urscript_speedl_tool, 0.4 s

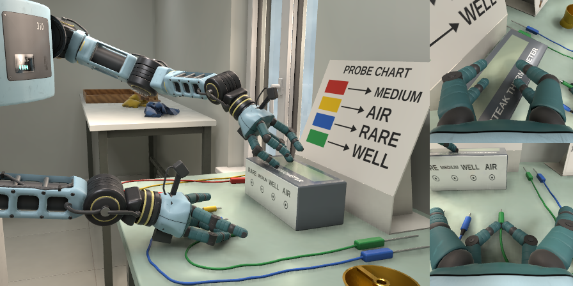R 22 298 712, 90 31 31, 33 0 -95, 112, tips 19 -92 115, 19 92 115, -19 9 129, -19 -9 129. L 158 209 889, 63 62 -47, -60 0 -80, 46, tips 19 31 131, 19 -31 131, -19 -31 131, -19 31 131. Base. Camera 326, 0 20 98, 100 -1 0

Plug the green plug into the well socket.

speedl(in_tool([0.000, 0.000, 0.000, 0.00, 0.00, 0.00]), a=5) # right
rq_move(0) # right
set_thumb([0.000, 0.000, 0.000]) # right
set_index([0.000, 0.000, 0.000]) # right
set_middle([0.000, -0.004, -0.003]) # right
set_ring([0.000, 0.004, -0.003]) # right
speedl(in_tool([0.000, 0.000, 0.000, 0.00, 0.00, 0.00]), a=5) # left
rq_move(149) # left
set_thumb([0.000, 0.000, 0.000]) # left
set_index([0.000, 0.000, 0.000]) # left
set_middle([0.000, 0.000, 0.000]) # left
set_ring([0.000, 0.003, 0.003]) # left
set_base([0.000, 0.000, 0.000])
